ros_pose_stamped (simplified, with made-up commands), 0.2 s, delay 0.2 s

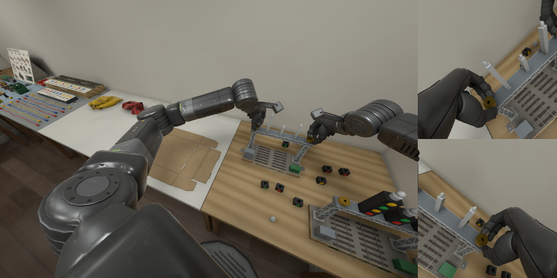R 631 3 167, 0 7 -100, 93 37 3, 13, tips 7 34 123, 24 63 125, 6 60 123, -10 40 60, -21 40 54. L 571 211 168, 3 -6 -100, -100 -3 -2, 19, tips 17 -28 124, 23 -62 125, 6 -62 125, -10 -41 63, -22 -39 57. Base. Head 40 43. Camera 91 53 588, 51 47 -73, 64 -77 -5
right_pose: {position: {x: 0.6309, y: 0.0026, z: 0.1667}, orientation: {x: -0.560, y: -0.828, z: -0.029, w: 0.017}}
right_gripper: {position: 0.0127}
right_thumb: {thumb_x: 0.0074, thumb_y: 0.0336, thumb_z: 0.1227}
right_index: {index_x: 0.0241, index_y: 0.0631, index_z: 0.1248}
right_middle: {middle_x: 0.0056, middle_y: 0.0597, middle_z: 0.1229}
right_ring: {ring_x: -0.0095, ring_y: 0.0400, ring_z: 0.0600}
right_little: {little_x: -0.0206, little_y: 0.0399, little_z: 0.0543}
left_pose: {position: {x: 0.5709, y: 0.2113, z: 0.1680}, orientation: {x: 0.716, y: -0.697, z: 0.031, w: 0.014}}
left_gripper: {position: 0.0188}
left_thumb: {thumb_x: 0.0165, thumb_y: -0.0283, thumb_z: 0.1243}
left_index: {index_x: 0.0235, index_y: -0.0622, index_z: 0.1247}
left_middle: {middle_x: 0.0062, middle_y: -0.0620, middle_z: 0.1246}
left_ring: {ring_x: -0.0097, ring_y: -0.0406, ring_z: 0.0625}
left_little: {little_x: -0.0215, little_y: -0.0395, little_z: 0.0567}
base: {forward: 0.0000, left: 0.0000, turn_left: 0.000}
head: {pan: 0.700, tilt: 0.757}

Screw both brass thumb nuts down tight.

right_pose: {position: {x: 0.6286, y: 0.0074, z: 0.1684}, orientation: {x: -0.787, y: -0.616, z: -0.037, w: 0.010}}
right_gripper: {position: 0.0170}
right_thumb: {thumb_x: 0.0171, thumb_y: 0.0300, thumb_z: 0.1248}
right_index: {index_x: 0.0243, index_y: 0.0634, index_z: 0.1258}
right_middle: {middle_x: 0.0059, middle_y: 0.0627, middle_z: 0.1258}
right_ring: {ring_x: -0.0095, ring_y: 0.0402, ring_z: 0.0648}
right_little: {little_x: -0.0209, little_y: 0.0386, little_z: 0.0586}
left_pose: {position: {x: 0.5722, y: 0.2116, z: 0.1684}, orientation: {x: 0.472, y: -0.881, z: 0.029, w: 0.023}}
left_gripper: {position: 0.0035}
left_thumb: {thumb_x: 0.0154, thumb_y: -0.0463, thumb_z: 0.1188}
left_index: {index_x: 0.0225, index_y: -0.0574, index_z: 0.1232}
left_middle: {middle_x: 0.0062, middle_y: -0.0564, middle_z: 0.1226}
left_ring: {ring_x: -0.0097, ring_y: -0.0415, ring_z: 0.0600}
left_little: {little_x: -0.0211, little_y: -0.0406, little_z: 0.0543}
base: {forward: 0.0000, left: 0.0001, turn_left: 0.000}
head: {pan: 0.697, tilt: 0.757}
